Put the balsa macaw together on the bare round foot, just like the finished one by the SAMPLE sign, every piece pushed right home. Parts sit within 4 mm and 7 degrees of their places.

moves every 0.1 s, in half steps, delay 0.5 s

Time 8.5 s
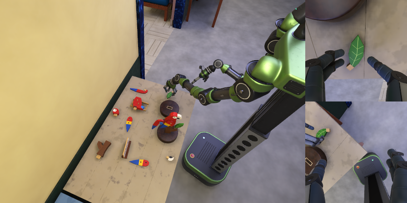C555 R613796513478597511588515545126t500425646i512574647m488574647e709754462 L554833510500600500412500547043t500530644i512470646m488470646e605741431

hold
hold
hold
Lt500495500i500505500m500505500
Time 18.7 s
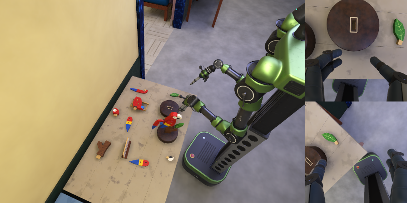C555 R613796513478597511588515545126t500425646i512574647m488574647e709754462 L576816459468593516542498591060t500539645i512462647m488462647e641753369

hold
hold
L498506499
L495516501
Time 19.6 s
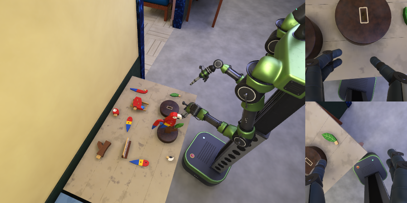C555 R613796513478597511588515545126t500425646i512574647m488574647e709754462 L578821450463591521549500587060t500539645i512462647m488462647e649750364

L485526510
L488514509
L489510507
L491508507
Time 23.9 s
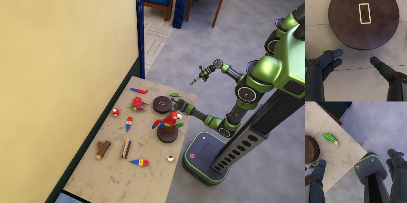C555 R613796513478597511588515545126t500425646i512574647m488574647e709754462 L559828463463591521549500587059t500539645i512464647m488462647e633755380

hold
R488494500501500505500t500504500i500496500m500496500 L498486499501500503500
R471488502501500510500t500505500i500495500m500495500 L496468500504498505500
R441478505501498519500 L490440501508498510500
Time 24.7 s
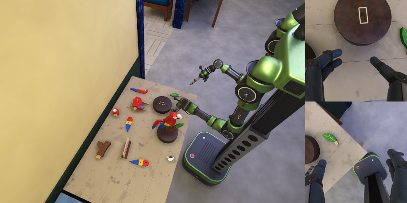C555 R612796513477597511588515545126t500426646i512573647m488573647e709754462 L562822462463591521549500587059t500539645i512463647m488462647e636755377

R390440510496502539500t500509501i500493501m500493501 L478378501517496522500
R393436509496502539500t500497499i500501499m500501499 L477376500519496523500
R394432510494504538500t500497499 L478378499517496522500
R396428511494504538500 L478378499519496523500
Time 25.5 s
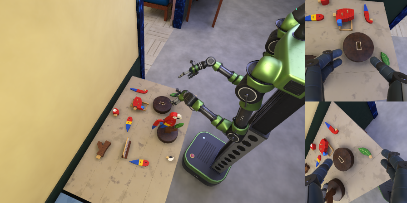C555 R582782516447584509578544545105t500439647i512561648m488561648e695756472 L555791462446578532546495588059t500539645i512462647m488462647e643753372

R407414513486512536500 L481392501517496519500
R409412514484512535500 L484414500514498515500
R411410517484514532500 L491440499509498512500
R413408518480516530500 L497466498
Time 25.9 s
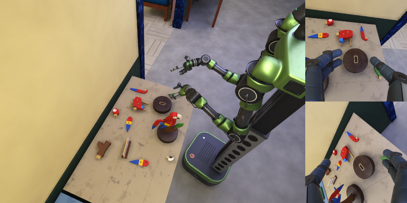C555 R561768518428569507566564539113t500435646i512564647m488564647e686755478 L550767463435565540545491589059t500539645i512462647m488462647e644753372

R413408518478516529500
R413408518477518528500
R414408517473518526500
R414410517471520522500
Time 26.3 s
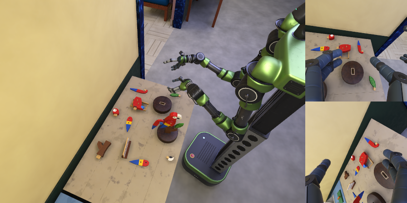C555 R544753521416554507554579529113t500435646i512564646m488564646e676753483 L547748463427553544544487589059t500539645i512462647m488462647e642754374

R415414515468520518500
R417418511466520515500
R419424508463520511500
R422430503461520507500
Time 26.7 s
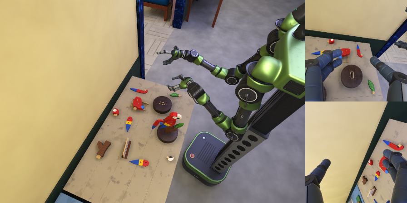C555 R528738524409540509541590514113t500435646i512564646m488564646e663749487 L546743463426550544544487589059t500539645i512462647m488462647e641754374

R426438496461518503500
R429446486460516497500
R432454478458514492500
R434460466459510487500
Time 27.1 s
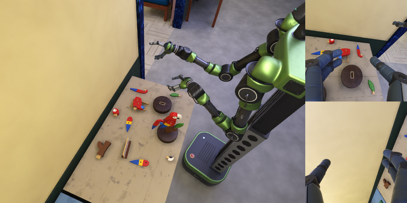C555 R512723527406532513531595492113t500435646i512564646m488564646e649743489 L546744463426550544544487589059t500539645i512462647m488462647e642754374

R439466457461508484500
R445468447462506482500
R450472438464502479500
R459474432465500477500
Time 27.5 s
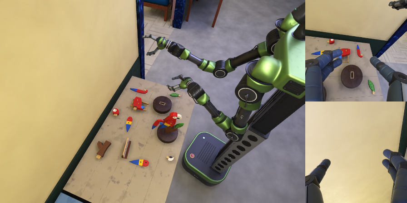C555 R499712527407532516526591467113t500435646i512564646m488564646e636733490 L546744463426550544544487589059t500539645i512462647m488462647e642754374

R465476429468498476500
R477482440474496480500
R487486455483496485500
R498492476491498492500
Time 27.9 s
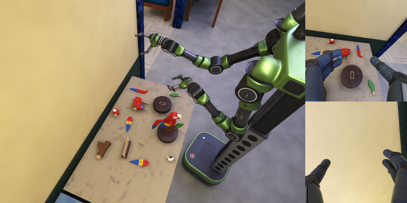C555 R487707521411543511531578445113t500435646i512564646m488564646e624722488 L546744463426550544544487589059t500539645i512462647m488462647e642754374

L503498502
hold
hold
hold
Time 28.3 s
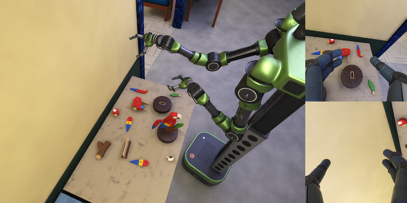C555 R480703509417556501540561432113t500435646i512564646m488564646e615711484 L546744463426550544544487589059t500539645i512462647m488462647e642754374

hold
hold
L504498500
R505496503 L506498501
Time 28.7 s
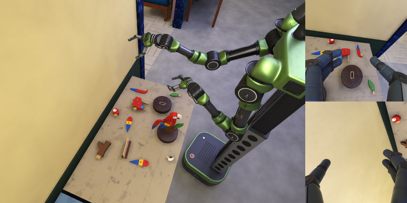C555 R479703505419559498543557430113t500435646i512564646m488564646e613708483 L546744463426550544544487589059t500539645i512462647m488462647e642754374

hold
hold
R506498501
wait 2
B501501502
B504502508
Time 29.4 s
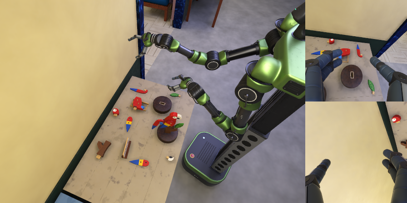C555 R479703506419559498543557430113t500435646i512564646m488564646e613708483 L546743463426550544544487589059t500539645i512462647m488462647e642754374

B509505518
B514508528
B519511536
B523514545
B527517553
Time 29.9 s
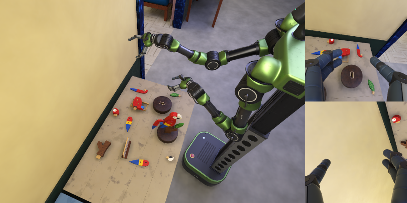C555 R480703506419559498543557430113t500435646i512564646m488564646e613709483 L546743463426550544544487589059t500539645i512462647m488462647e642754374

B530519560
B533520567
B535522573
B537524577
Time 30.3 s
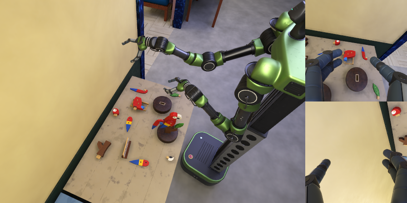C555 R468702492419559492548557433113t500435646i512564646m488564646e602708479 L537743454422550539537487592059t500539645i512462647m488462647e638754373

B539526580
L501500498 B541527582
B541527584
B541527584
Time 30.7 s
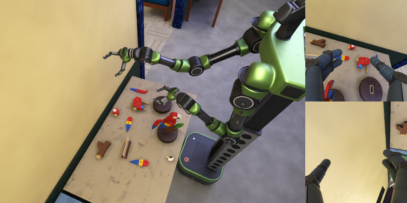C555 R443703456422559478559557443113t500435646i512564646m488564646e578709467 L518744431417550525521487597059t500539645i512462647m488462647e632754368

B540526583
B539525580
B538524577
B536523573
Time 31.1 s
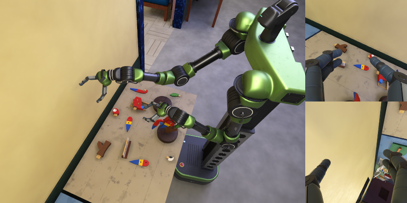C555 R421703401429559461571557458113t500435646i512564646m488564646e550709443 L500743394414550505498487599059t500539645i512462647m488462647e626754359

B533521567
B530519561
B527517554
B523514546
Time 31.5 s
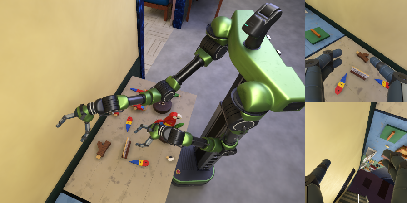C555 R412703340441559445579557476113t500435646i512564646m488564646e527709413 L490744353415550484474487596059t500539645i512462647m488462647e621754350

B518511537
B514508528
B510506519
B505503510
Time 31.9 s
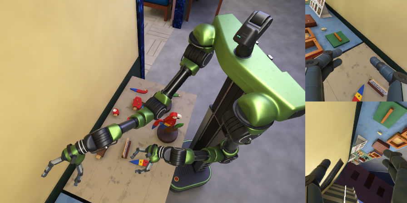C555 R416703290453559434582557492113t500435646i512564646m488564646e514709384 L490744317420550467456487589059t500539645i512462647m488462647e619754341

hold
hold
R503504518501502498500
R500516532503504495500
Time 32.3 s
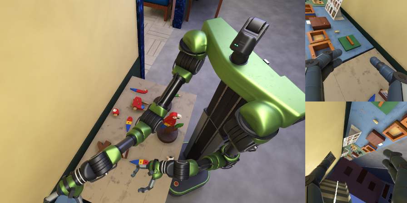C555 R423703261461559429582557502113t500435646i512564646m488564646e510709366 L493744297424550458446487583059t500539645i512462647m488462647e619754335

R497536556505508491500
R496548579509510489500
R495562599511512485500
R496564609512512484500
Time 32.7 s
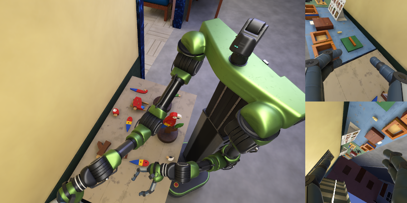C555 R424703258462559429582557503113t500435646i512564646m488564646e509709364 L494744295425550457444487582059t500539645i512462647m488462647e619754335

R499568613512514484500
R497570612512514484500
R498574610512514484500
R495576608513512482500
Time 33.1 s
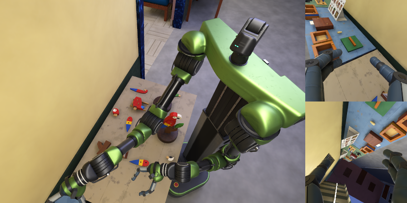C555 R424708265462562432585553502113t500435646i512564646m488564646e510714367 L494744294425550457444487582059t500539645i512462647m488462647e618754335

R497578605513512482500
R497578605512512484500
R498580603512514484500
R498582603511514485500
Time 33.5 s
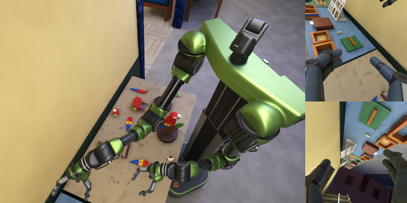C555 R423720284463570439589545498113t500435646i512564646m488564646e512725377 L494744295425550457444487582059t500539645i512462647m488462647e618754335

R499584601512514484500
R498588598511512485500
R496588597511512485500
R497590596511512485500
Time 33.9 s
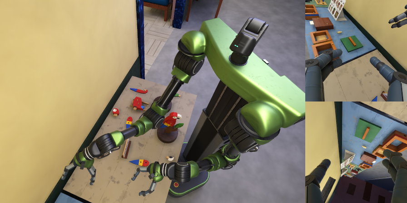C555 R422733302467578447593536494113t500435646i512564646m488564646e514733386 L494744295425550457444487582059t500539645i512462647m488462647e618754335

R498590594511512485500
R498592594511512485500
R497594591511510485500
R496594590511510485500
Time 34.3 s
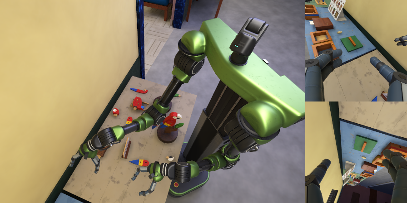C555 R422748320470584455595528489113t500435646i512564646m488564646e517739394 L494744295425550457444487582059t500539645i512462647m488462647e618754335

R497596589510512487500
R498596587510512487500
R500598588510512487500
R498598587510510487500
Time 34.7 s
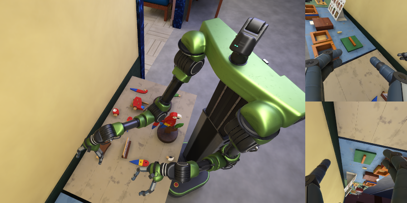C555 R421764336475589462596521484113t500435646i512564646m488564646e520743402 L494744295425550457444487582059t500539645i512462647m488462647e618754335

R498600587510510487500
R497600584510510487500
R497600584510512487500
R498598582509512489500
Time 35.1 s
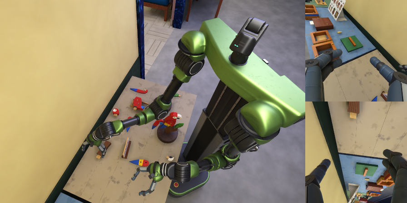C555 R420781351480593469597514478113t500435646i512564646m488564646e522746408 L494744295425550457444487582059t500539645i512462647m488462647e618754335

R497596580509510489500
R498590575509508489500
R500570560508508491500
R504550541
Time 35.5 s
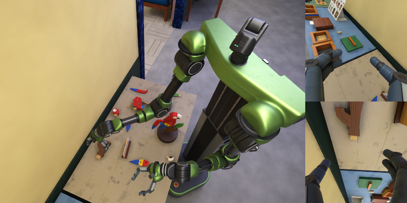C555 R419797364485596474596508474113t500435646i512564646m488564646e522747412 L494744295425550457444487582059t500539645i512462647m488462647e618754335

R503526523
hold
hold
hold
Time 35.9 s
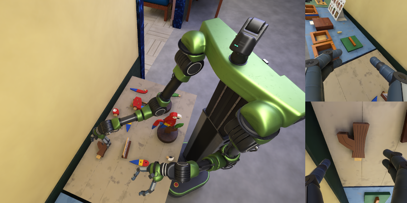C555 R418816380492598481595502467113t500435646i512564646m488564646e520746415 L494744295425550457444487582059t500539645i512462647m488462647e618754335

R502498501
hold
hold
R501498498
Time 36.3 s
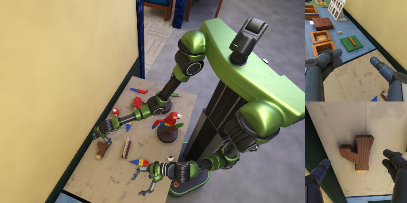C555 R419823386494598483594500465113t500435646i512564646m488564646e518746416 L494744295425550457444487582059t500539645i512462647m488462647e618754335

R502498497
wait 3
R501508498t500504500i500495500m500495500
R499518497501502498500
R498534496i500497501m500497501
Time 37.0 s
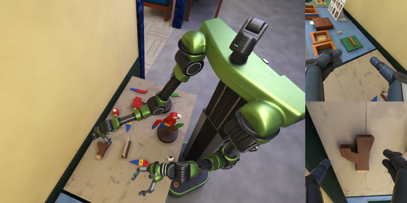C555 R418823385494598483594500465113t500435646i512564646m488564646e518746415 L494744295425550457444487582059t500539645i512462647m488462647e618754335

R498544496t500514502i500489502m500489502
R499548495t500504501i500496501m500496501
R499542495t500510501i500491501m500491501
R500534496t500494499i500505499m500505499
R502526497
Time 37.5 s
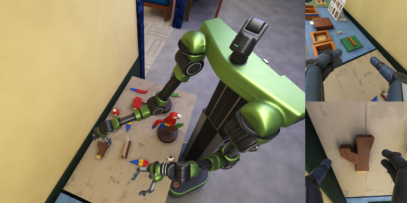C555 R418824385494598483594500465106t500438646i512561646m488561646e517745415 L494744295425550457444487582059t500539645i512462647m488462647e618754335

R502518497
R501510498t500497499
hold
hold
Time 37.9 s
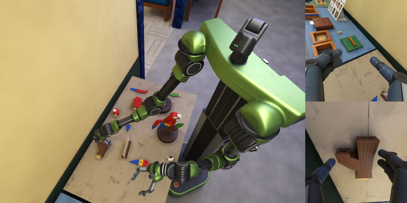C555 R418832384495599484593499464091t500446647i512554648m488554648e512742413 L494744295425550457444487582059t500539645i512462647m488462647e618754335

hold
hold
Rt500504500i500496500m500496500
hold
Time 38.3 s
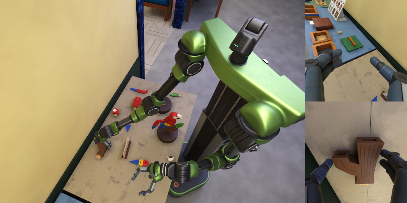C555 R417836383494599484593499464102t500440646i512559647m488559647e509740412 L494744295425550457444487582059t500539645i512462647m488462647e618754335

Rt500504500i500496500m500496500
Rt500504500i500496500m500496500
Rt500504500i500496500m500496500
Rt500505500i500496500m500496500
Rt500505500i500496500m500496500
Rt500505500i500496500m500496500
